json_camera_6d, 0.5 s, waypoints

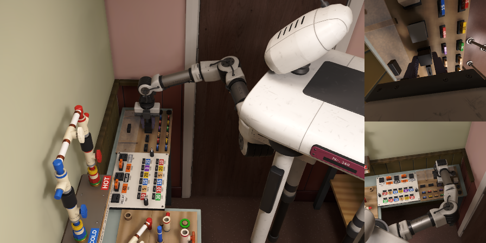R -158 18 1674, -2 75 66, 100 3 -1, 35. Base. Camera 1156, 1 -75 -66
{"arm": {"position": [-0.158, 0.018, 1.674], "rotation": [0.026, -0.656, 0.754, 0.999, 0.031, -0.008], "gripper": 0.035}, "base": [0.000, 0.000, 0.000]}

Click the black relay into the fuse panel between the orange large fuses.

{"arm": {"position": [-0.158, 0.019, 1.674], "rotation": [0.026, -0.657, 0.754, 0.999, 0.032, -0.008], "gripper": 0.000}, "base": [0.000, 0.000, 0.000]}
